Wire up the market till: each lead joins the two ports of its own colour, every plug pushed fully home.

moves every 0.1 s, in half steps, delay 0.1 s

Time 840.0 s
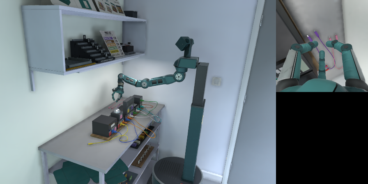C518 R449679737471596505470486594027t500478653i519511652m481511652e522628730

R500542500e500544500
R500544500e500544500
R500544500e500544500
R500544500e500544500
R500542500e500544500
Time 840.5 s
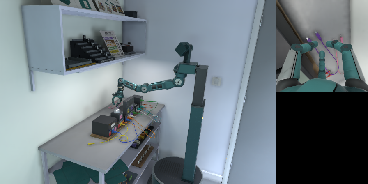C518 R449692737471596505470486594027t500478653i519511652m481511652e522643730

R500538500e500544500
R500528500e500538500
R500516500
hold
hold
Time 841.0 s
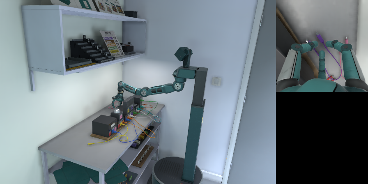C518 R448698737471596505470486594027t500478653i519511652m481511652e522650730

hold
hold
R492510488514498498500
R484520476524496496500
R486528476518498496500
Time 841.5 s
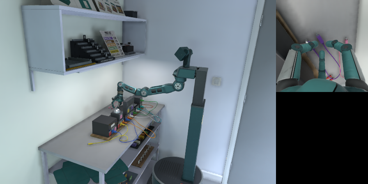C518 R447700736472595511469480593027t500478653i519511652m481511652e521650728

R492530488
R498524498
R500514502
hold
Rt500498501
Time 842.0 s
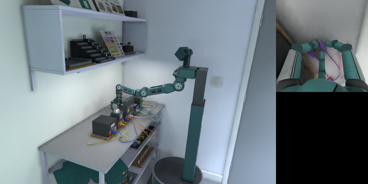C518 R446705733473595516468475591026t500480652i519511652m481511652e520649724

R500508502
Rt500503501i496498500m504498500
Ri492495500
Rt500503501i496498500m504497500
R498506502m505497500
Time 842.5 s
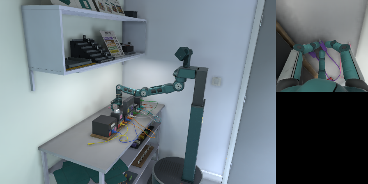C518 R446705733473595516468475592018t500484652i516509653m484509653e520649724

Rt500501499i496498498m504498498
Rt500504498i491495495m507496496
Rt500507497i487492493m510495494
hold
Ri488493494m509495495
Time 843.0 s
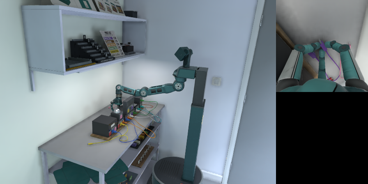C518 R446706734473595516468475591013t500487651i515509652m487507651e520649724

hold
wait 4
R498502500
hold
R500500500
R500494500
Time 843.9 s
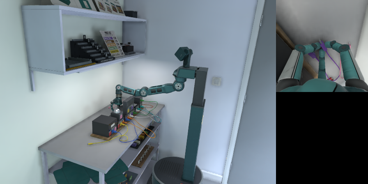C518 R446706734473595516468475591013t500487651i515509652m487507651e519649724

R500484500t500503498i490494495m507496496
R498472500t500502499i491495496m505498498
R500460500
R500444500
R500450500
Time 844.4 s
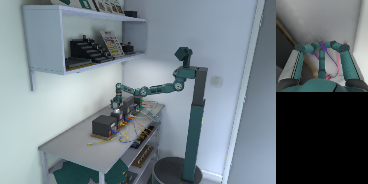C518 R446700734473595516468475591013t500487651i515509652m487507651e519648724

R500474500
hold
hold
R494480500496512510500
R488456500494524520500
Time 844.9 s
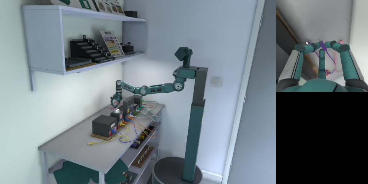C518 R446693734473595516468475591013t500487651i515509652m487507651e519646724

R494444500494528524500
R500438500494530524500
R506434500494530524500
R512428498494528526500
R518426496494526526500m506497497
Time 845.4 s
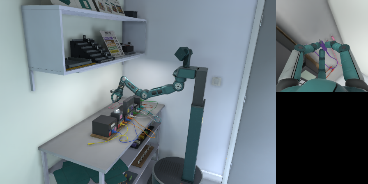C518 R444678734458589520498477597013t500487651i515509652m487507651e523656725

R522426496496526528500t500504498i490494495m507497496
R524426496496526528500t500505498i489493495m508496496
R526428494496526528500i488493494m508496496
R532432493496526528500t500503498i490494495m506497497
R538436493496526526500t500504498i489493494m508496496
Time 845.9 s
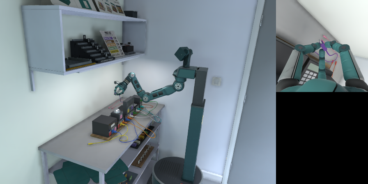C518 R450657733442577528527486595013t500487651i515509652m488507651e526664723

R542436493496526528500i488493494
R546440491496526528500m508496496
R548442489496526528500m508496496
R552442489496526528500m508496496
R554444489496524528500m508496496
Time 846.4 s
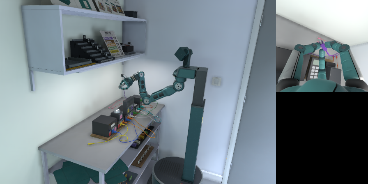C518 R462639731432561540552501586013t500487651i515509652m488507651e528668719

R554446491496524528500
R552446491494524528500
R550442489494524528500
R546438489494524528500
R544432489492524528500
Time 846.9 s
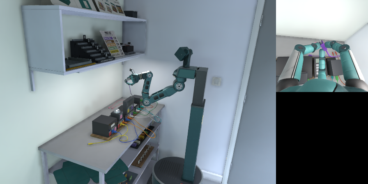C518 R476623728428545553566522571013t500487651i515509652m488507651e526667710

R542420491490522530500t500503498i490494495m507497496
R540410491490520530500t500504498i489493495m508497496
R538404493490516530500t500503498i490494495m507497496
R536400493490512530500t500502499i491495496m505498497
R534396495490506530500m505498497
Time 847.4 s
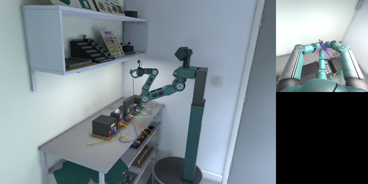C518 R489597726428529563568551553013t500487650i515509652m488507651e517649695

R532396497490502530500m505498498
R526394498489500532500m505498498
R518392498489498532500
R512392498490496530500
R508392498490496530500m506498497
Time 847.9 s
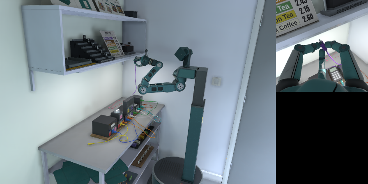C518 R496568725422514561550574546013t500487651i515509652m488507651e513625693

R506392498490496530500t500503499i490494495m507497497
R504392498490496530500t500504498i489493494m508497496
R502392498490496530500t500505498i488493494m508496496
R502392500492494530500m508496496
R502392500492494530500m508496496
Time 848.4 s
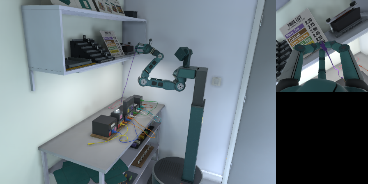C518 R497540724419501558528588539013t500487651i515509652m488507651e514611693

R502392500490494530500m508496496
R502392498489494532500m508496496
R502392498491494532500m508496496
R502392500492494530500
R502398502492494528500
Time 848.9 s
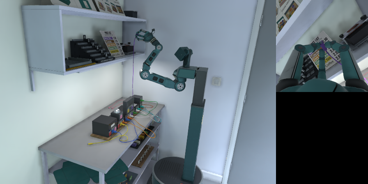C518 R498510724418483554501595531013t500487651i515509652m488507651e517596695

R500438500496498518500m508497496
R500480500498500508500m508497496
Rm509497496
Rt500503498i490494495m507498496
R498502500t500501499i492495496m505499497
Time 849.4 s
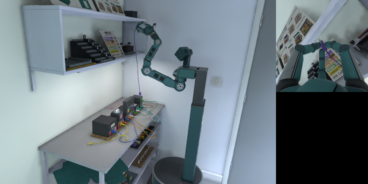C518 R498495724419475553487596526013t500487651i515509652m488507651e520589695

Rm505499497
Rm505499498
Rm505499498
Ri492495496m505499498
Ri492495496m505499498
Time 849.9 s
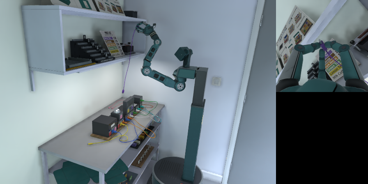C518 R498495724419475553487596526013t500487651i515509652m487507651e520589695

Ri492495496m505499498
Ri492494496m505499498
Rm505499498
Rm505499498
Ri492494496m505499498
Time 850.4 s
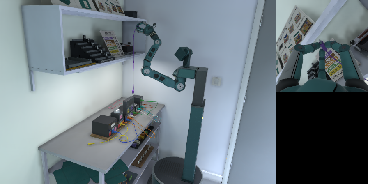C518 R498495724419475553487596526013t500487651i515509652m487507651e520589695

Ri492494496m505498498
hold
hold
hold
hold
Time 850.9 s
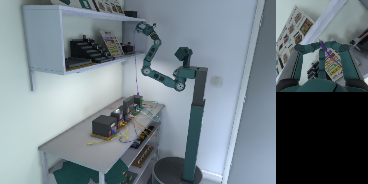C518 R498495724419475553487596526013t500487651i515509652m488507651e520589695

hold
hold
hold
hold
hold
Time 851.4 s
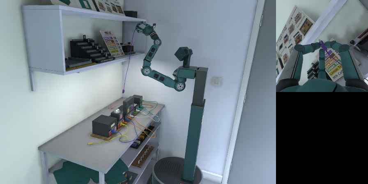C518 R498495724419475553487596526013t500487651i515509652m488507651e520589695

hold
hold
hold
hold
hold
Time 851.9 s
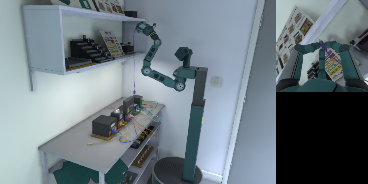C518 R498495724419475553487596526013t500487651i515509652m488507651e520589695

R517498542500510498500
R535496585500518496500i491494496m505498498
R542494603500522496500
R542496605500522496500
R540500599500522494500i491494496m505498498
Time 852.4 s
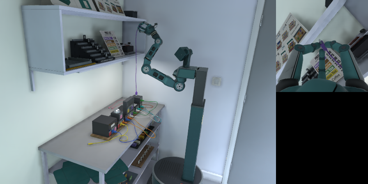C518 R504495738425476562492596527013t500487651i515509652m488507651e521586709

R539504593498522494500i491494496m505498498
R539512591496522492500i491493496m505498498
R539522593494522488500i491493496m504498498
R537538591490522484500i491493495
R533552581488522482500t500503499i492495496m505497497
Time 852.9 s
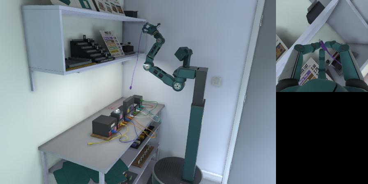C518 R516499768439485578507597524013t500487651i515509653m488507651e530585741

R525570562488520480500
R517584546486518478500i491495496m506497497
R511594532484518478500t500504498i489494494m507496496
R510600522486520480500t500505498i488493494m508495496
R506602510486518480500m508495495
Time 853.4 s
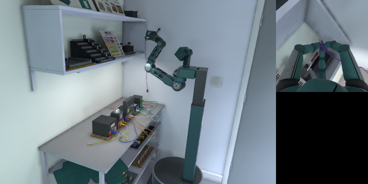C518 R522518782452504588527596511013t500487651i515509652m488507651e532593749

R504604504484516478500
R504602498484516478500
R508598494486516480500
R508570494490510486500
R506540496492506492500
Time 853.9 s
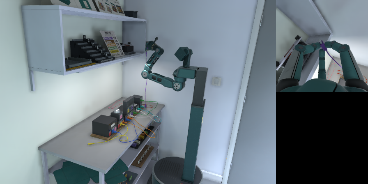C518 R524547783469522592546589494012t500487651i515509652m488507651e523609743

R506524498494506494500t500503498i490495495m507496496
R506524498496504494500t500502499i492496496m505497497
R506524498496504496500
R504524498496504496500i491495496
R504524498496504494500i491495496m505498498
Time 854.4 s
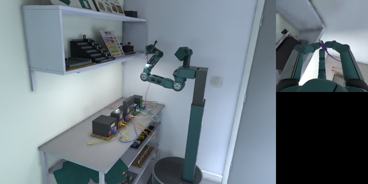C518 R526557783475529592551585487013t500487651i515509652m488507651e521614740

R506530496494504492500
R518556492490508488500
R528584488488514482500
R534594485486516480500
R536596483484516480500t500504498i490495495m507497496
